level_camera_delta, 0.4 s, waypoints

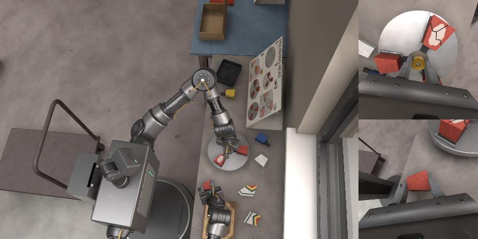R -84 1772 404, -20 74 64, 95 0 30, 50. L 30 1727 589, 0 100 0, -92 0 39, 32. Camera 1799, -12 91 40, 99 13 0

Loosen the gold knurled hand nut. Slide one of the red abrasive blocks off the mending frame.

R500490500500505500487 L499499501500473500488
